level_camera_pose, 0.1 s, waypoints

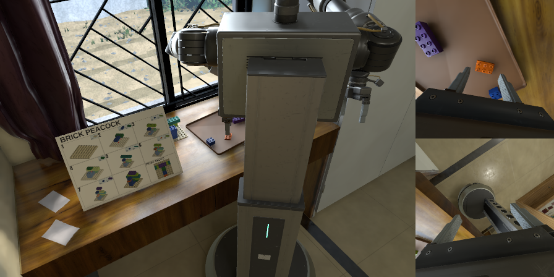R 538 707 990, -6 94 -35, 23 -32 -92, 110. L 55 864 1152, 0 100 0, -16 0 -99, 63. Base. Camera 924, -3 63 78, 100 5 0
R635677497494594465523468408110 L514716538500600500484500401063 B500500500

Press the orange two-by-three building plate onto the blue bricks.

R635677497494594465524468408110 L514716538500600500485500401063
